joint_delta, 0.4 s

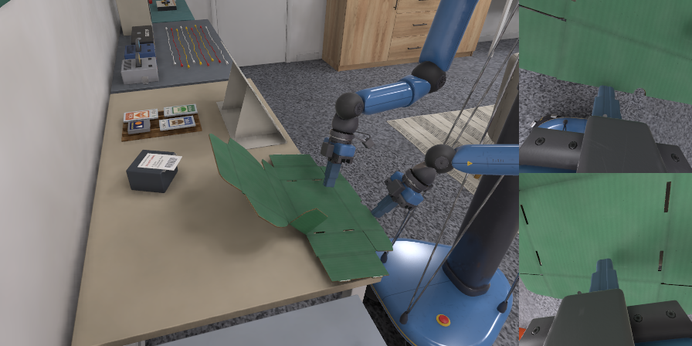R joints -17 4 90 10 -74 11, 508 -45 847, 28 26 -93, 13 -96 -23, 0. L joints -35 -17 96 -16 -46 45, 394 51 787, 56 -15 -82, 0 -98 18, 0. Torso joints 762. Base. Camera 902 725 1492, -19 -79 -58, -97 25 -1

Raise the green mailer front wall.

R518671240561513531501 L515534413497555496501 B500500500
